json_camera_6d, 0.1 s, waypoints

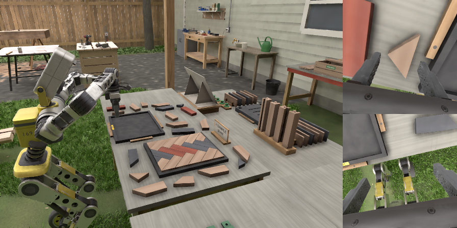R -306 -15 1289, 1 91 41, 34 38 -86, 110. L -420 -53 1822, 1 91 41, 39 37 -84, 65. Base. Camera 749, -1 -91 -41
{"right": {"position": [-0.306, -0.015, 1.289], "rotation": [0.941, -0.144, 0.307, 0.339, 0.383, -0.859], "gripper": 0.110}, "left": {"position": [-0.420, -0.053, 1.822], "rotation": [0.919, -0.169, 0.356, 0.394, 0.375, -0.839], "gripper": 0.065}, "base": [0.000, 0.000, 0.000]}

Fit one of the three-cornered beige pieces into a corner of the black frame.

{"right": {"position": [-0.306, -0.015, 1.289], "rotation": [0.941, -0.144, 0.307, 0.339, 0.383, -0.859], "gripper": 0.110}, "left": {"position": [-0.421, -0.039, 1.828], "rotation": [0.920, -0.168, 0.355, 0.393, 0.375, -0.840], "gripper": 0.065}, "base": [0.000, 0.000, 0.000]}
